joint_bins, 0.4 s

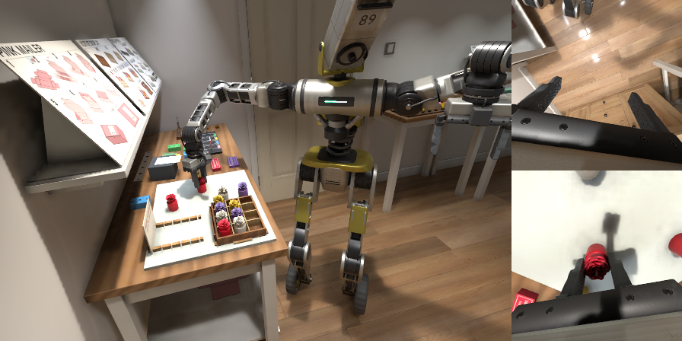R joints 83 102 -103 110 84 -70 107, 275 -496 54, 0 0 -100, 99 -15 0, 36. L joints -14 112 34 118 -62 96 -142, 330 331 303, 0 0 -100, 0 100 0, 110. Torso joints 406. Base. Camera 1065 116 597, -81 -37 -46, -38 92 -7

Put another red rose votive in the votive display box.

131 132 139 135 131 114 130 79 128 128 128 128 128 128 128 255 128 128 128 128
